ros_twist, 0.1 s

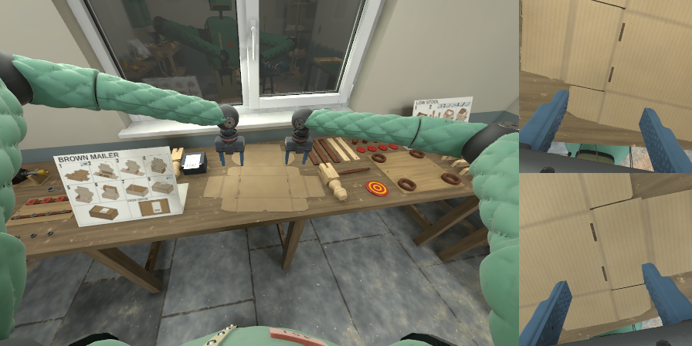R 772 -167 153, 0 1 -100, 0 -100 -1, 70. L 728 117 182, -1 0 -100, 0 -100 0, 70. Base. Head 0 43. Camera 148 0 671, 73 0 -69, 0 -100 0

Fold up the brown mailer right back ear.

right_twist: {linear: {x: 0.007, y: -0.004, z: -0.007}, angular: {x: 0.00, y: 0.00, z: 0.00}}
right_gripper: {position: 0.070}
left_twist: {linear: {x: 0.124, y: -0.012, z: -0.083}, angular: {x: 0.00, y: 0.00, z: 0.00}}
left_gripper: {position: 0.070}
cmd_vel: {linear: {x: 0.000, y: 0.000}, angular: {z: 0.00}}
head: {pan: 0.00, tilt: 0.00}
